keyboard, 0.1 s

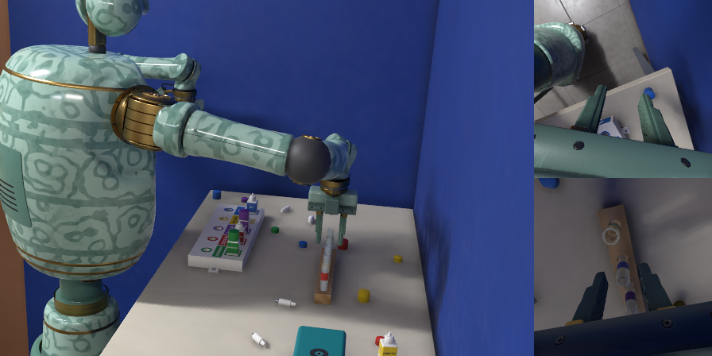R 181 650 1548, 0 100 0, 99 0 -14, 40. L -213 554 1994, -1 100 0, 71 0 71, 40. Base. Camera 731, 2 31 95, 100 -5 0

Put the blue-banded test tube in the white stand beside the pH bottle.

R> f2
